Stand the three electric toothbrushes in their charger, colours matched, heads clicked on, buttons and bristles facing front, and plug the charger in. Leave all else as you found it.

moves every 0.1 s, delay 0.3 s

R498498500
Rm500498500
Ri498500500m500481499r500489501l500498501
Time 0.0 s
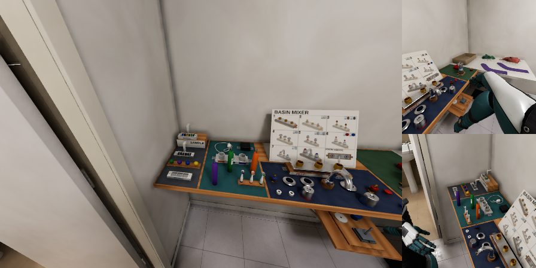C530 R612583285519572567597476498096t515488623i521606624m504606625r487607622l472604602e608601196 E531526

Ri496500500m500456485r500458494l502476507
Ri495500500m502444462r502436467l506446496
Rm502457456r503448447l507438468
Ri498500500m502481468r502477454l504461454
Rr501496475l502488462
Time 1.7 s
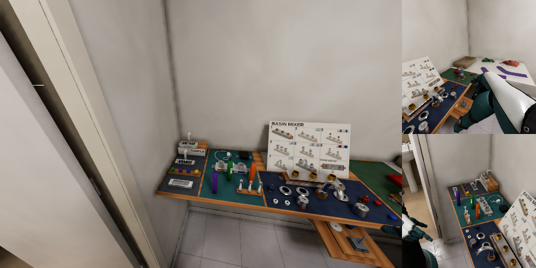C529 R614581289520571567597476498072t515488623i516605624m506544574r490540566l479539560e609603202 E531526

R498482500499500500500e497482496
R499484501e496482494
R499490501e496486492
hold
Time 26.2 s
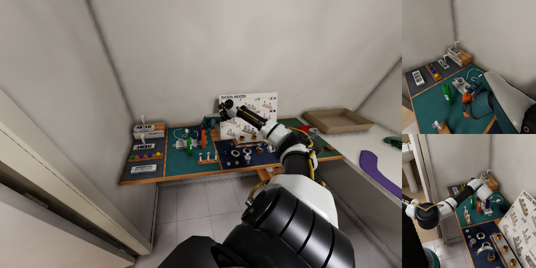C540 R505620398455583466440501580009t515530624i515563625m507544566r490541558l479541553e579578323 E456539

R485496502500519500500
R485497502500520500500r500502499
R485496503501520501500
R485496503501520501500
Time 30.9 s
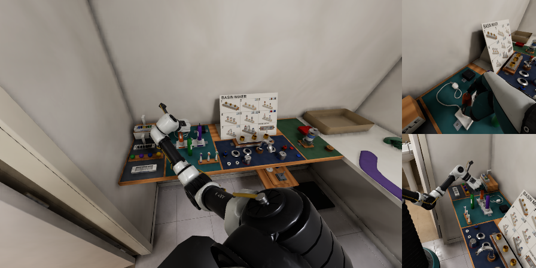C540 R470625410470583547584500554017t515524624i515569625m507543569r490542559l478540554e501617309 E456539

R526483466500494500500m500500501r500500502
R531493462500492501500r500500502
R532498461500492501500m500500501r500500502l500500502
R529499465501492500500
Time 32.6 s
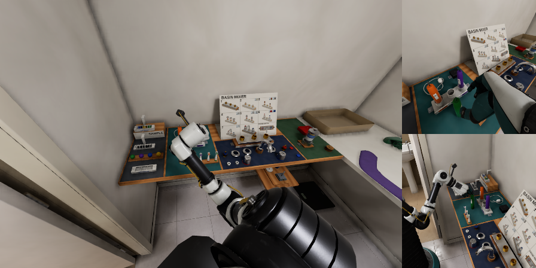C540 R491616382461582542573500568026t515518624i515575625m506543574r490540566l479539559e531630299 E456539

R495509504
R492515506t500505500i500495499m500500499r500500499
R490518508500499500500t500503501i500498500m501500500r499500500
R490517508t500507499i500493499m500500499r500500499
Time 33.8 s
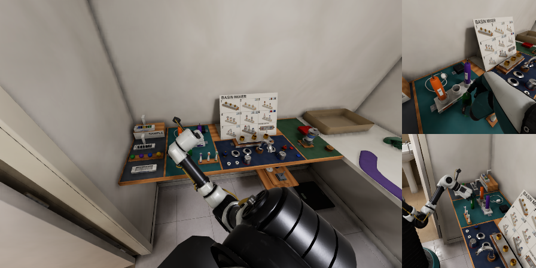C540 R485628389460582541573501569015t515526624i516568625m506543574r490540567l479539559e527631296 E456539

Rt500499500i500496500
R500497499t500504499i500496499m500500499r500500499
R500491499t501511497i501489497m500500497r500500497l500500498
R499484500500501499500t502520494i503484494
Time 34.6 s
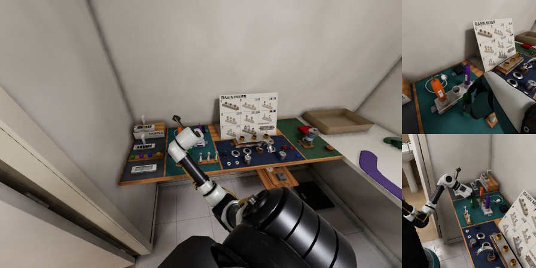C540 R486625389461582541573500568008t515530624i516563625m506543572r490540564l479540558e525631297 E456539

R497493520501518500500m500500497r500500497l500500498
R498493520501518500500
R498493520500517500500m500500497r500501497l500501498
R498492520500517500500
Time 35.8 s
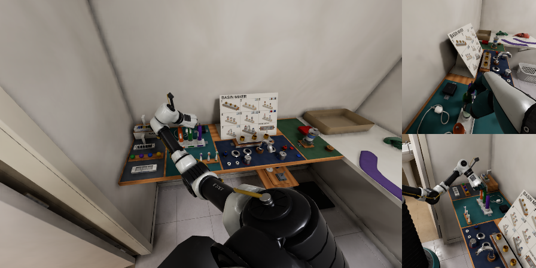C540 R485616412493582556599500512008t515531624i515564625m507544563r490541557l478541552e497609317 E456539

hold
hold
R500500499501503500500
R499503499501505500500
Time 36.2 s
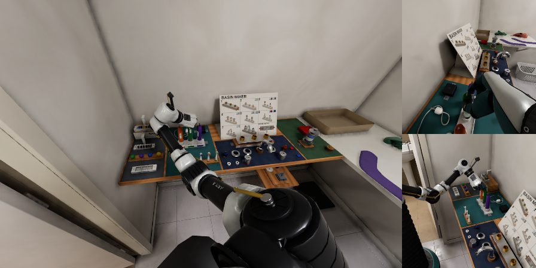C540 R485616412494582557599500511008t515531624i515564625m507545563r490543556l478542551e497608317 E456539

R498506499501505500500
R499508498501504500500
R500512498
R500514498
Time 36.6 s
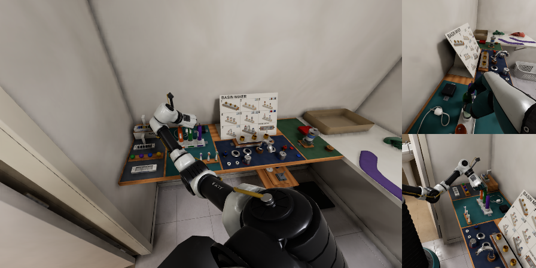C540 R485617412496582557600500507008t515531624i515564625m507545563r490543556l478542551e496608317 E456539

R500512499
R500509499
R500504498
R500500498
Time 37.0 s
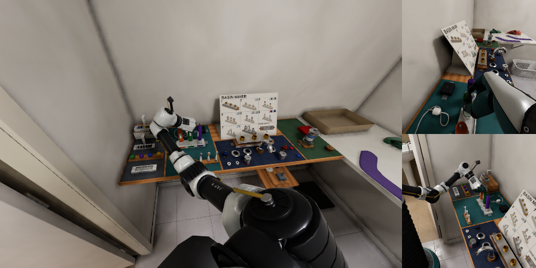C540 R484623412498581558600500503008t515531624i515564625m507545563r490543556l478542551e496609316 E456539

hold
hold
Rt501509497i501490497
R500498498t499500500i500499500
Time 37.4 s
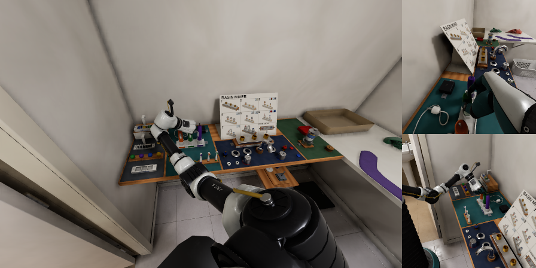C540 R484625412498581558600500504008t515531624i515564625m507545563r490543556l478542551e496609316 E456539

R500492494t500498500i500502500
R501485489i500501500
R507476484500497500500t500498500i500503500
R514473483500493500500t500494500i500505500m500500501r500500501l500500501
R524480489500488500500t500490500i500509500m500499505r500500503l501498503
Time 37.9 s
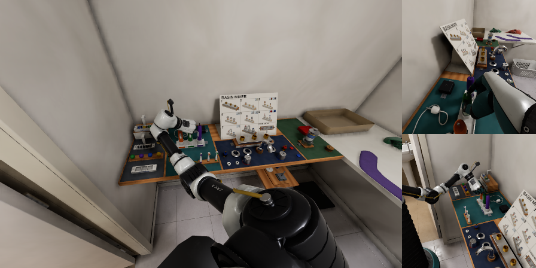C540 R484624411498582558600500504011t514529624i515565625m507545563r490543556l478542551e496610315 E456539

R531489497500484500500m500498507r500499504l501497504
R532493500500483500500i500505500m500498508r500498507l500499503
R528493500500485500500m500500506l500499502
R520494499500489500500m500501504r500500503l500500502
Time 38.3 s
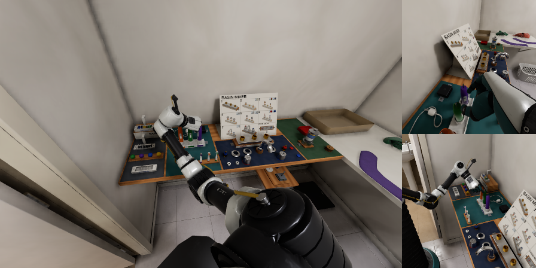C540 R492615406490582557598500517021t515522624i515572625m507544566r490543558l478541553e504615314 E456539

R513495499500492500500r500500502
Rm500500502r500500502l500500502
R501497498
R500498498l500500502
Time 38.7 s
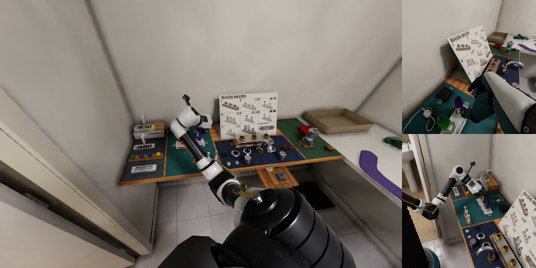C540 R502613406478581554593501537025t515519624i515575625m507543573r490541564l478539556e522619314 E456539

Rr500499501
Rl501500502
hold
hold
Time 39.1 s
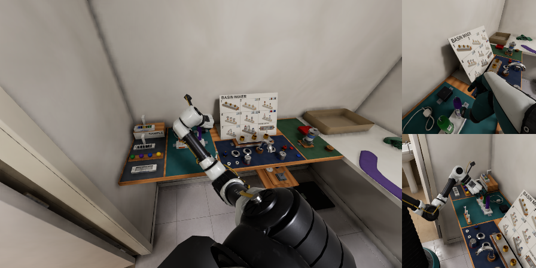C540 R503613406477582553592500539025t515519624i515575625m507543574r490541566l478539558e526619315 E456539

hold
hold
hold
hold
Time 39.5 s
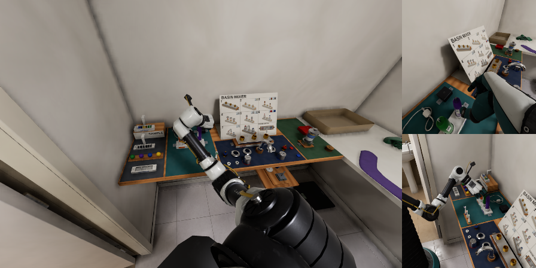C540 R503613406477582553592500539025t515519624i515575625m507543574r490540566l479539560e526619315 E456539

hold
hold
hold
hold
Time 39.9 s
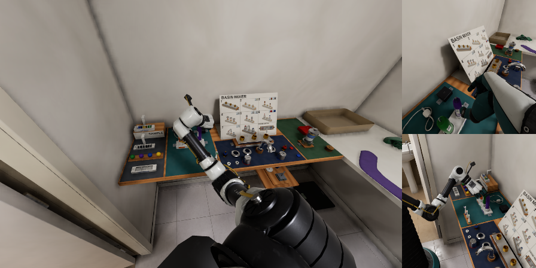C540 R503613406477582553592500539025t515519624i515575625m507543574r490540566l479539560e526619315 E456539

hold
R499502502500498499500
R498507505499495499500t500501500i500499500
R497513509499494500500t501506499i501494499m500500499r500500499l500500499
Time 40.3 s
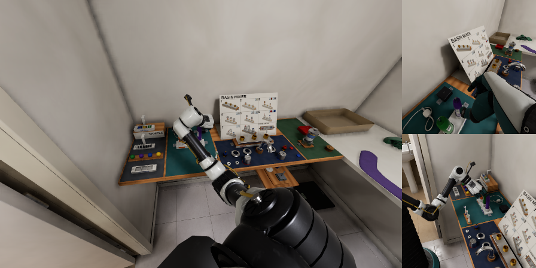C540 R503613406477582553592500539025t515519624i515575625m507543574r490540566l479539560e526619315 E456539

R496516511500494500500t500501500i500499500m500501500l500499500
R495517511500496500500t501508499i501493499m500500499l500500499
R495515509500498500500t500502501i500498501m500500501l500500501
R495511506t500503500i500497500
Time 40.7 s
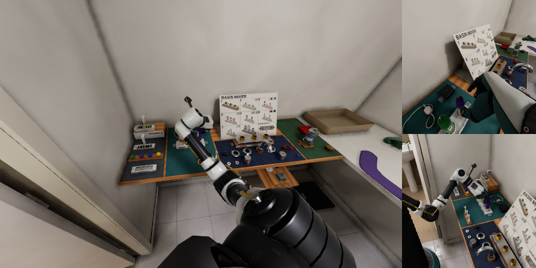C540 R502618410474582551589500545021t515521624i515572625m507543574r490540566l479539559e528620315 E456539

R497507504t499502501i499497501r500500501
R498503502t499504500i499495500
Rt500504500
Rt500505500i500494500
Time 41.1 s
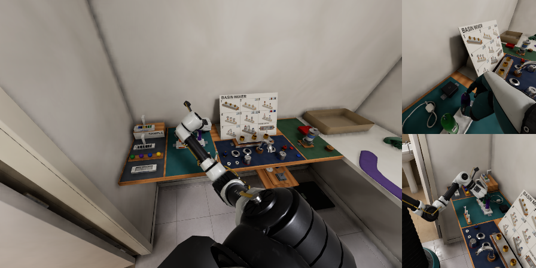C540 R500625414473583550588500547016t515525624i516569625m507543575r490540566l479539560e527620314 E456539

Ri501494500
Rt500499500i500498500
Rt501507498i501492497m500500498r500501499l500500499
Rt501515495i502485494m500500497r500500497l501500497
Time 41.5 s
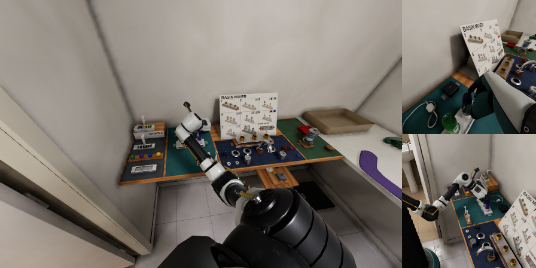C540 R499625414473582550588500547010t515529625i515565626m507543575r490540566l479539560e526620314 E456539

R501497499501497500500t502521493i503481493
R501495499501494500500m500500497r500500497
R502495499500491500500m500500497r500500497l501500497
R502496500500487500500m500500497r500500497
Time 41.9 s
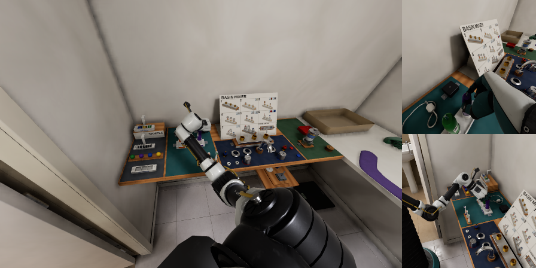C540 R499626414473582550588500548008t515529624i515562625m507543573r490540565l479539558e526620314 E456539

R502498500500484500500i503481493m500500497r500500497
R501497500500483500500m500500497r500500497l500500498
R501497500500482500500
R501497500501482500500m500500497r500501497l500500498
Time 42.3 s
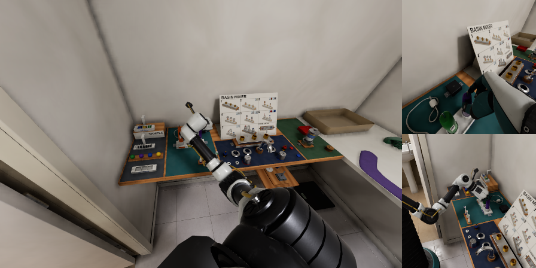C540 R500625414467582546581500559008t515530624i515562625m507543570r490540562l480539556e533620314 E456539

R501498500501482500500
R500498500500482500500m500500497l500501498
R501497500500482500500
R501497500500482500500m500501498r499501499
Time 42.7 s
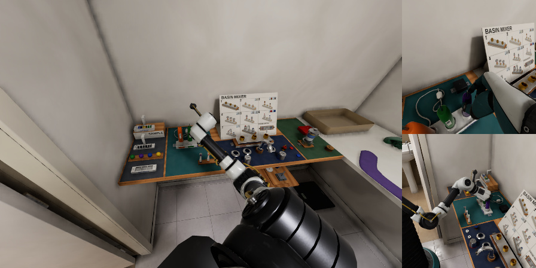C540 R500625415455582534560499580008t515530624i515562625m507544566r491540558l479539553e546617315 E456539

R500498500500482500500
R500498500500483501500r499501499l500501499
R500498500500484501500
R500499500500486500500
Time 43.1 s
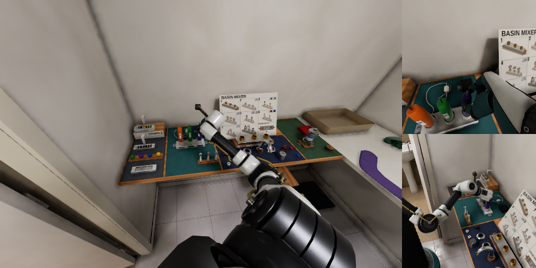C540 R500625415447583521536500593008t515530624i515562625m507544563r490541557l479540552e559610316 E456539

R500498500500489500500t503519494r500502499l500501500
R500497500500492500500
hold
hold
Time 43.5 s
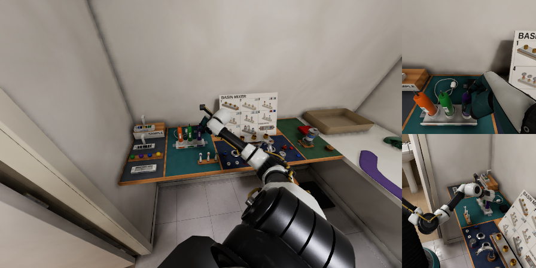C540 R499625415444582508514500599008t515530624i515562625m507545563r490542556l478541551e566603318 E456539

hold
hold
hold
R499499498
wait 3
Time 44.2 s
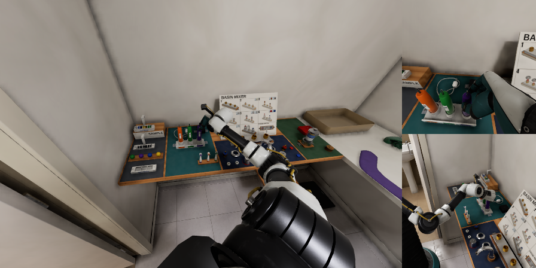C540 R500625415443582505509500600008t515530624i515562625m507545563r490543555l478542551e567601319 E456539

Rt501510497i501490497
Rt500501500i500499500
Rt500498500i500502500
Rt500496500i500504500
Rt500496500i500504500
Ri500503500
Ri500502500m500499505r500499502l500499501
Ri500502500m500498507r500498506l501498505
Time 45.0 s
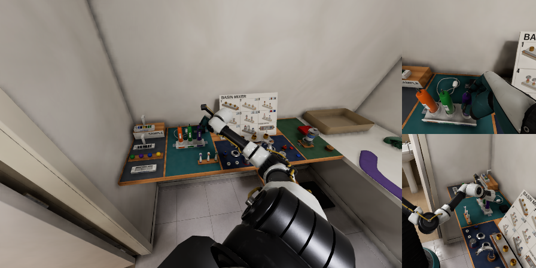C540 R499625415443582505509500600012t515527624i515565625m507545563r490543555l478542551e567601319 E456539

R501495499t500498500i500503500m499499508r500498505l500498504
R505489498m499500506r500499507l501499506
R511482497501501500500t500504499i500496499m499501505r500499506l501499505
R517477495501504500500t501511498i501489498m500501501r500499503l501500502
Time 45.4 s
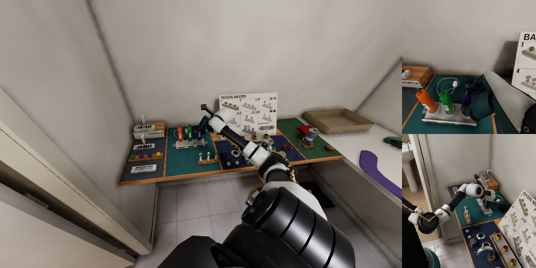C540 R499625415443582505509500600016t515525624i515568625m507543567r490542558l478541552e567601319 E456539

R514482492500508501500t500503500i500497500m500500501r500499502l500500502
R505494489500513503500t501508498i501492498m500500499r500500499l500500499
R499504486501516504500t500496501i499504501m500500501r500500501l500500501
R499508483501518503500t500496501m500500501
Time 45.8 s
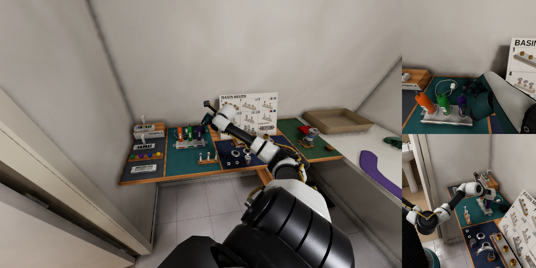C540 R504619414443582507512499599012t515528623i515566625m506543573r490540565l479539559e576591319 E456539

R501509481501518503500
R504510479501517504500
R506513476502517504500
R508514473502517504500
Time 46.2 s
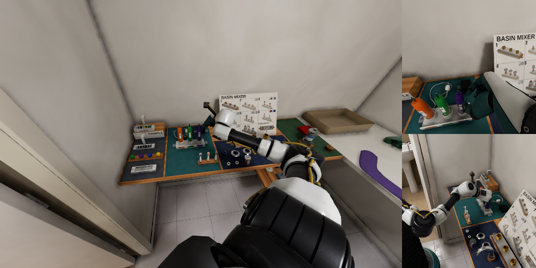C540 R505620409443580521534499594010t515529624i515565625m506543573r490540566l478539559e581588317 E456539

R510514470502517504500
R513513467503517503500
R516511464503517503500
R519509462503517503500
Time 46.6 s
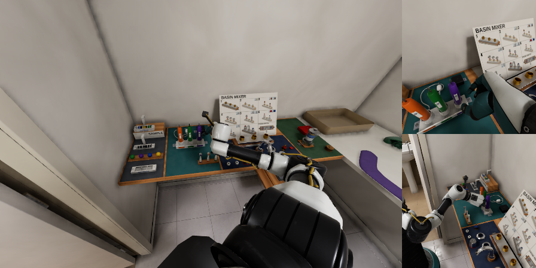C540 R508625400446575538557500582014t515526624i515567625m506543574r490540566l478539559e583594311 E456539

R522510462503517502500
R523514463503517502500
R520520466504515502500
R514526471504513502500
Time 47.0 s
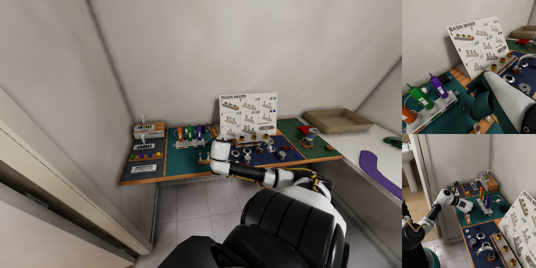C540 R516630385455571554576499564014t515526624i515567625m506543574r490540566l478539559e586600300 E456539

R509527477503510502500
R503521484502506501500
R501512492501503500500
R499504497
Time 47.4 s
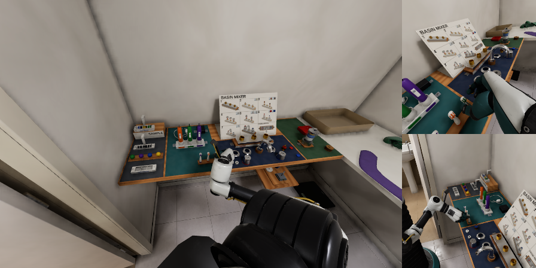C540 R526639371466566567589499545014t515526624i515567625m506543574r490540566l478539559e582616280 E456539

hold
R498499500
hold
hold
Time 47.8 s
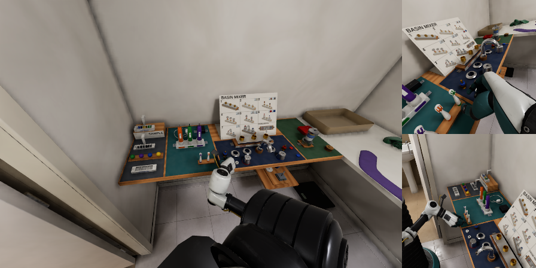C540 R527645367470564571592499539014t515526624i515567625m506543574r490540566l478539559e578622271 E456539

hold
R498499501
hold
R499499501
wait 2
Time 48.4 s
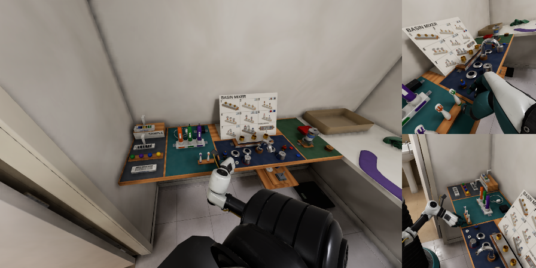C540 R527645367470564571592499540014t515526624i515567625m506543574r490540566l478539559e577622271 E456539

R496505505
R494510510499500501500t500501500i500499500
R492514515t501507499i501493499m500500499r500500499
R492515517t500501500i500499500m500500501r500500501
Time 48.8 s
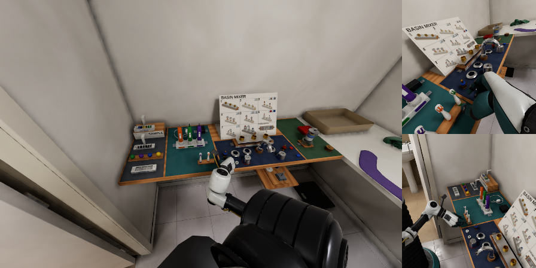C540 R527645368470564571592499540014t515526624i515567625m506543574r490540566l478539559e577622271 E456539

R493513514t501509498i501491498m500500499r500500499l501500499
R494508510t499499501i499502501m500500501r500500501l501500500
R496503505
Rt499496501i499504501l500500501
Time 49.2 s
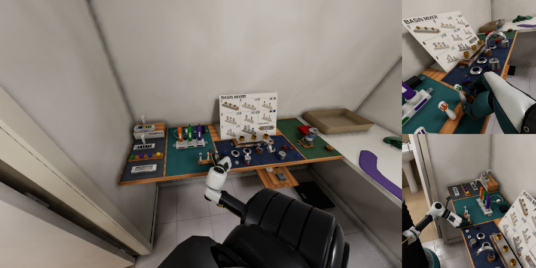C540 R524652374469565570592501540009t516530624i516564625m506543574r490540566l478539559e571626273 E456539

hold
Rt500506500i501494500
Rt500506500
hold
Rt500505500i500494500
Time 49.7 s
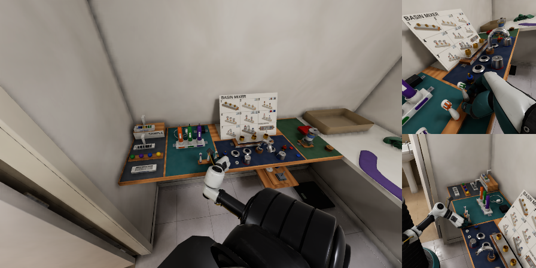C540 R523654376469564570592501540010t515529624i515564626m506543575r490540566l479539560e568627274 E456539

Rt501505498i501494498m500500499r500500499
Rt501514495i502485494m500500497r500500497l500500498
Rt502522491i504477490
R499499500t502524490i504477489m500500497r500500497l501500497
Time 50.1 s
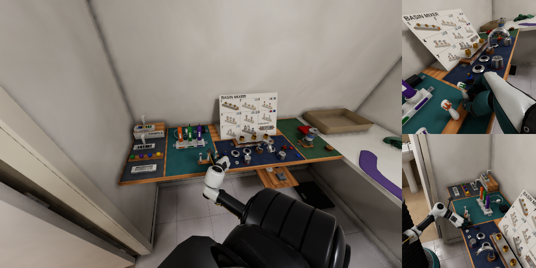C540 R523654376469564570592501540002t515534625i516560626m506543575r490540567l479539560e568627274 E456539

Ri504477489m500500497r500500497
Rt504523490m500500497r500500497l501501497
Rt506523491m500500497r500500497
Ri504477490m500500497r500500497l500500498
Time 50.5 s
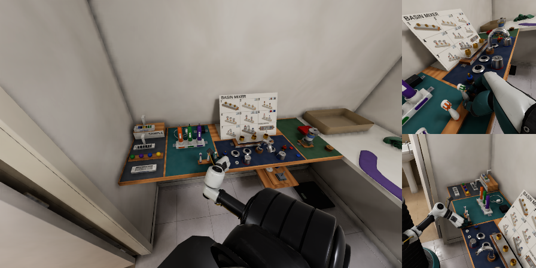C540 R523654376469564570592501540000t514536624i519557626m506543572r490540564l479539558e568627274 E456539

Rm500500497r500500497l500500498
hold
Rm500500497r500501498l500501498
R499497500
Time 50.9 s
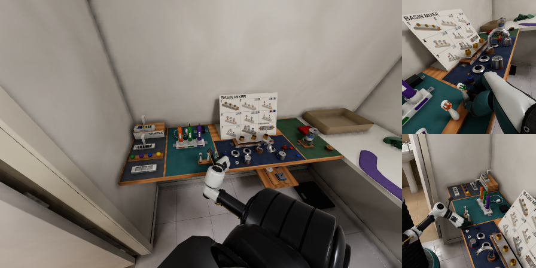C540 R524654376469565570592501540000t515536624i516557625m506544568r490540560l479540555e568627274 E456539

R499490500
R499481500m500501498r499501499l500501499
R499472503500501500500
R498467507
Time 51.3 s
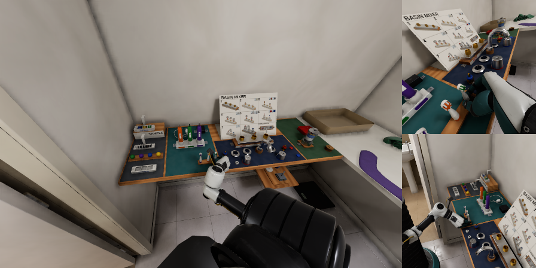C540 R524653376469565570592501540000t515536624i518557625m506544565r490541558l479541552e568627274 E456539

R489463517r500501499l500500499
R480463525
R470465530
R464469530500501499500t505524490r500501499
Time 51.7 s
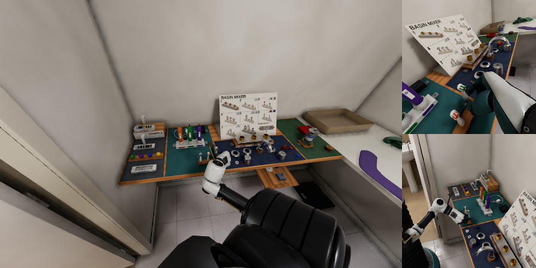C540 R523643378470564570592501539000t515536624i518557625m506545563r490541557l478542552e571624280 E456539

R462470529
R463469529501501500500
R466468528
R466467527
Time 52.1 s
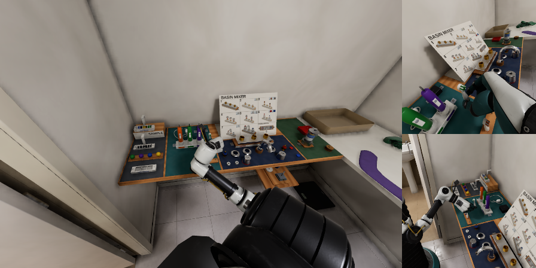C540 R512629390470565570592501538000t515536624i518557625m506545563r490542556l478542551e553629292 E456539

R465474527
R466485525
R473492520
R481495513t506523490
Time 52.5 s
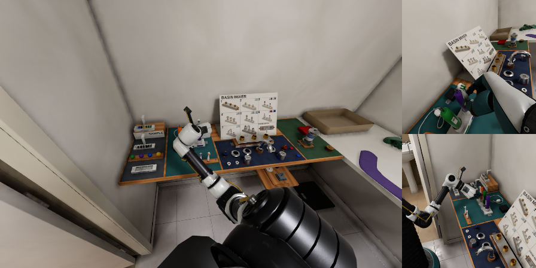C540 R497615403471564571593500538000t515536624i518557625m506545563r490543556l478542551e527627304 E456539

R491498505
R498498500
hold
hold
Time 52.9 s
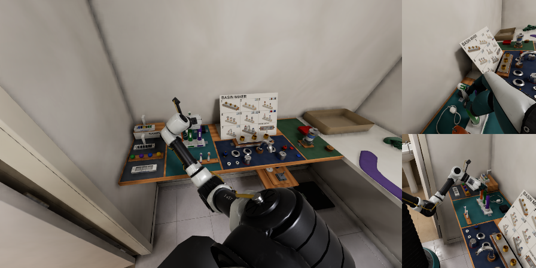C540 R486611412471565571593500538000t516536624i518557626m506545563r490543556l478542551e512621309 E456539

Rt501523491
hold
R501498498
R501498497
